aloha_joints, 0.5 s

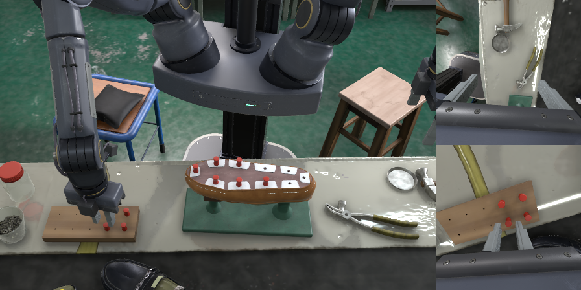R joints 6 57 6 80 -35 48 22, 558 -207 64, 0 0 -100, 0 100 0, 25. L joints 22 -2 -15 116 -20 56 -107, 276 433 255, 0 0 -100, 98 19 0, 110. Torso joints 477. Base. Camera 1009 159 886, -66 -15 -74, -23 97 0
[0.392, -0.043, -0.262, 2.020, -0.349, 0.974, -1.865, 1.00, 0.110, 0.995, 0.107, 1.395, -0.611, 0.833, 0.382, 0.23, 0.477, 0.000, 0.000, 0.000]

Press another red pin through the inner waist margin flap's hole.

[0.392, -0.043, -0.262, 2.020, -0.349, 0.974, -1.865, 1.00, 0.115, 1.039, 0.094, 1.382, -0.620, 0.799, 0.386, 0.23, 0.477, 0.000, 0.000, 0.000]
